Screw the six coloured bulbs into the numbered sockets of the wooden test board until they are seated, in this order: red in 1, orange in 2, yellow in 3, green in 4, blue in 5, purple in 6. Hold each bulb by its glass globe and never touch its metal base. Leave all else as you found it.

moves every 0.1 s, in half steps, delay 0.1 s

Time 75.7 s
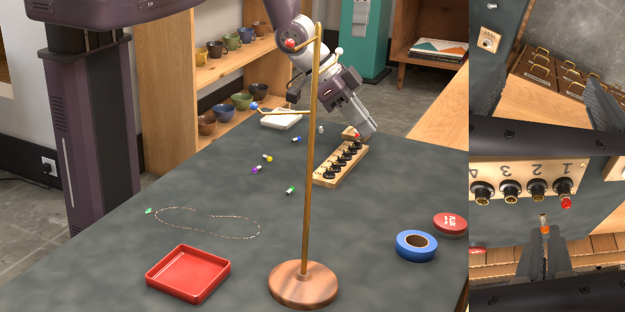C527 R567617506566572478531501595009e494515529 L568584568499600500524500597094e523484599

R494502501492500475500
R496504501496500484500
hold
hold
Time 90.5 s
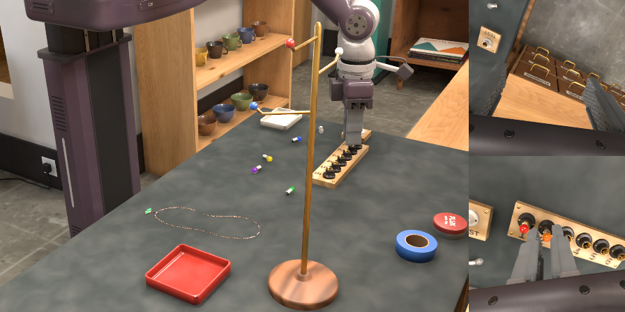C527 R559622509503600499496499400015e500528527 L568584568499600500524500597094e523484599

hold
R498496500500492500500
R496494501498450500500
R496490501496404501500
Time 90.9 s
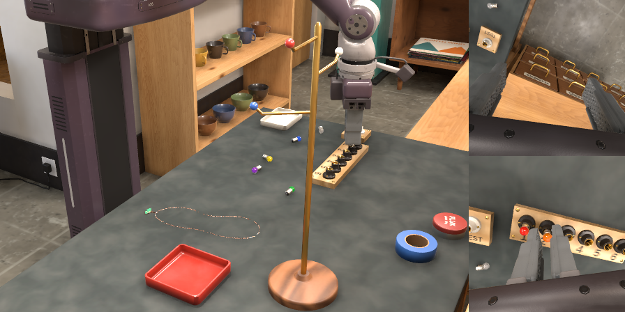C527 R559622509503600499497499400015e500528527 L568584568499600500524500597094e523484599

R498488502496382501500
R498492502496378503500
R498496500496378503500
R498498500498378502500
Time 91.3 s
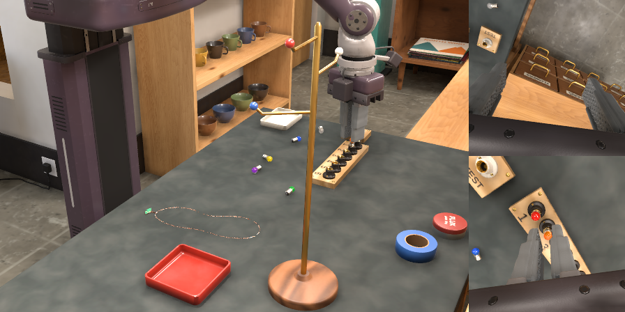C527 R559621509503600498574497432015e500527528 L568584568499600500524500597094e523484599

R496498501498380502500
R496498501496378501500
R498496500496378501500
R498498500496378503500
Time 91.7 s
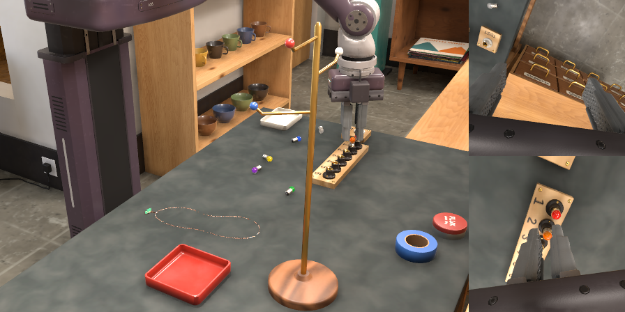C527 R559621509503600499597497526015e500527527 L568584568499600500524500597094e523484599

R498498500496378503500
R496498501498380502500
R496498501498378500500
R496498501496378501500
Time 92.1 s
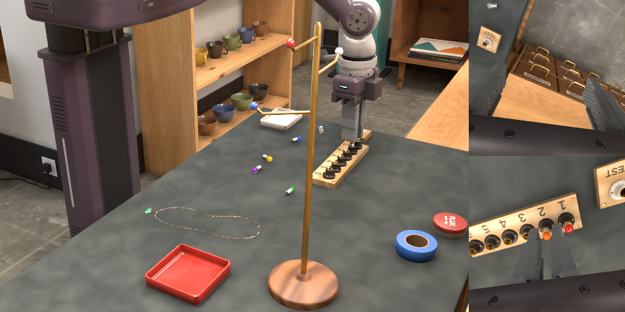C527 R559621509503600499540499592015e500527527 L568584568499600500524500597094e523484599

R498498502496378501500
R498496502496380503500
R498498500496380503500
R498498500496380501500
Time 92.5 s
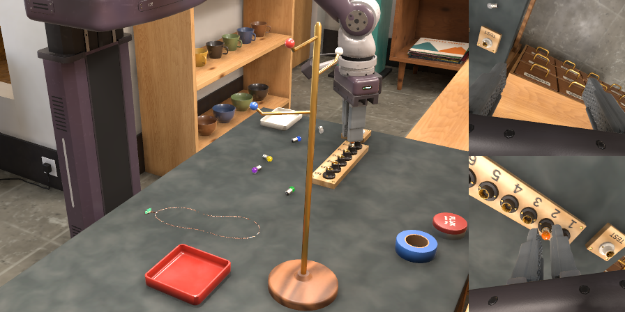C527 R559620509503600499463502593015e500527527 L568584568499600500524500597094e523484599

R498498500496378501500
R496498501496378501500
R496498501496378501500
R498498500496378501500
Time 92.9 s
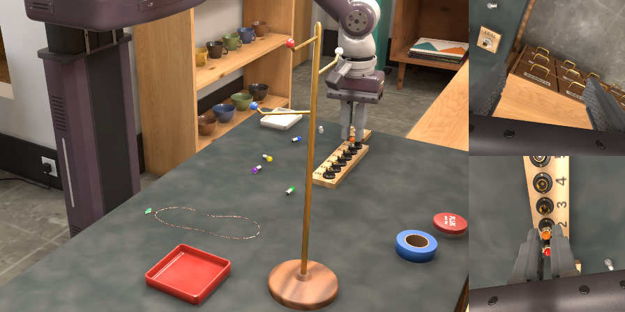C527 R559621509503600499405503530015e500527527 L568584568499600500524500597094e523484599

R498500500496378501500
R498502502496380503500
R498504500496378503500
R498506500496386501500
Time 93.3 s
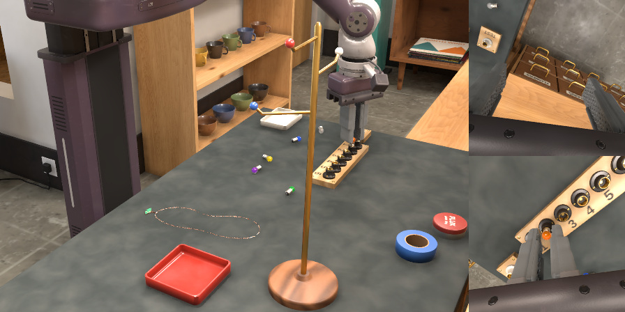C527 R559621509502600499417501444015e500528527 L568584568499600500524500597094e523484599

R498504500498428498500
R496500501500474500500
R496498501500496500500
hold
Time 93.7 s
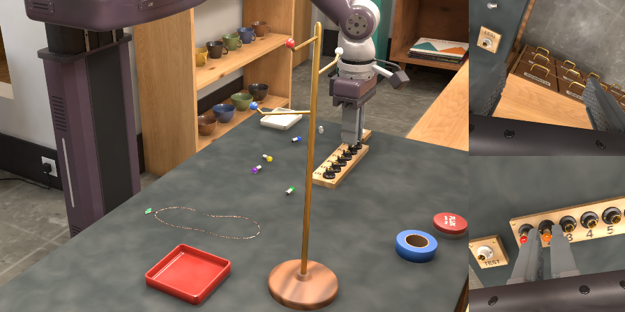C527 R559622509503600499449500414015e500529527 L568584568499600500524500597094e523484599

hold
hold
R498500500500500500497
R498500500500500500496
R498500500500500500497
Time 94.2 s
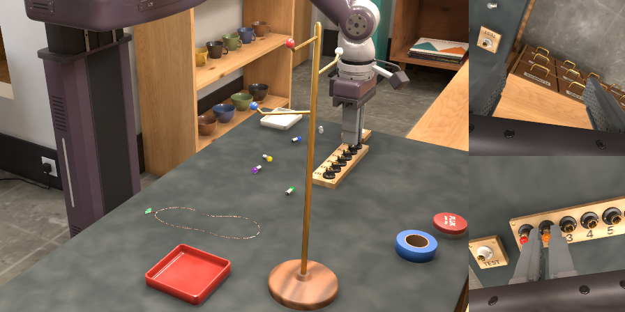C527 R559622509503600499449500414011e500529527 L568584568499600500524500597094e523484599

hold
R498498502500508500500
R498498502502550498500
R498498502504596497500
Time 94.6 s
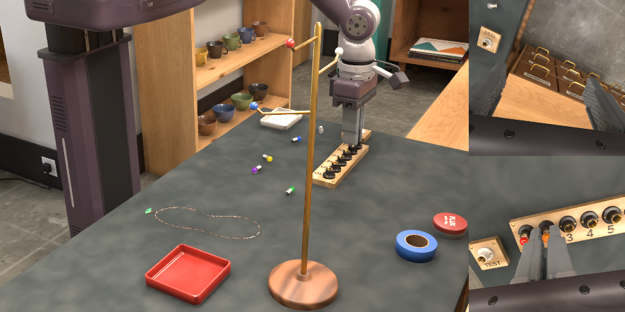C527 R559622509503600499437501422010e500529527 L568584568499600500524500597094e523484599

R498498500504618497500
R498498500504622499500
R496498501504622499500
R496498501504622497500
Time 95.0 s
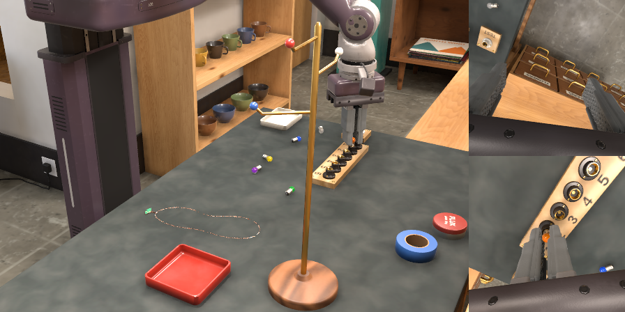C527 R559623509503600499400503499010e500529527 L568584568499600500524500597094e523484599

R496498501504622497500
R496498501504622499500
R496498501504622499500
R496498501504620499500
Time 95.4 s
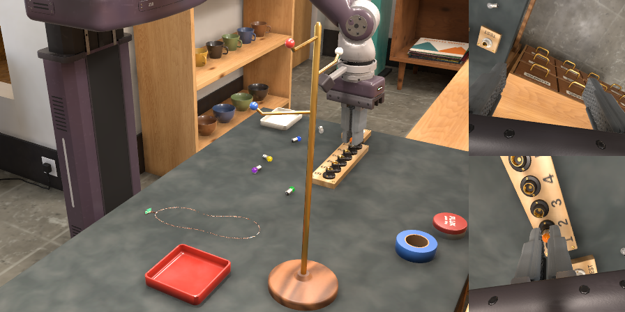C527 R559623509503600499429503571010e500529527 L568584568499600500524500597094e523484599

R496498501504620499500
R494498503504622499500
R494498503504622499500
R494498503504620499500
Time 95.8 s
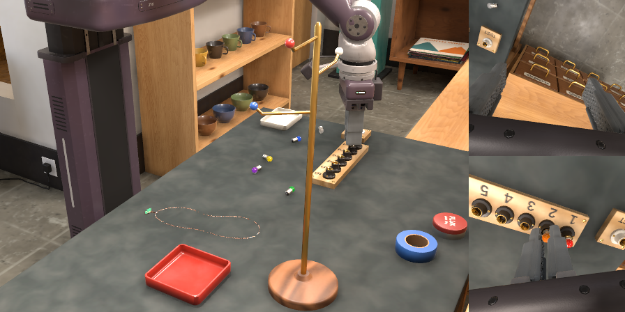C527 R559623509503600499521501598010e500529527 L568584568499600500524500597094e523484599

R494498503504622497500e504498497 Le502504498
R494498503504622497500
R494498503504622499500
R496498503506622499500
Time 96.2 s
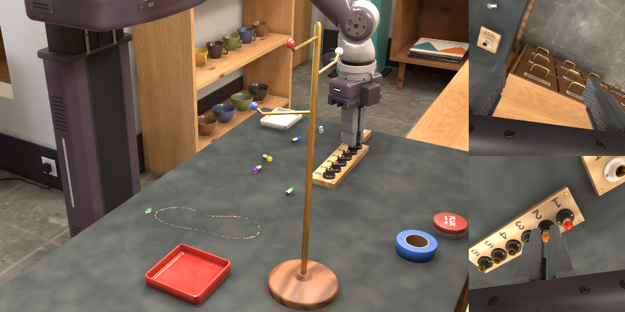C527 R559623509504600498584498554010e500528527 L568584568499600500524500597094e523484599

R497498505506622497500
R497498505504622497500
R496498503504620499500
R496498503504622499500
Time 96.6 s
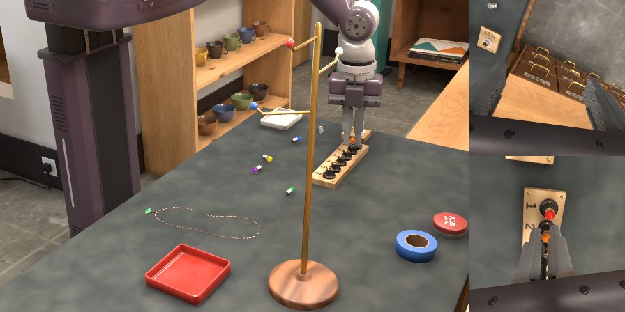C527 R559623509503600498595496468010e500529527 L568584568499600500524500597094e523484599

R496498503504622497500
R496498503504622497500
R498498502504622497500
R498498502504612497505
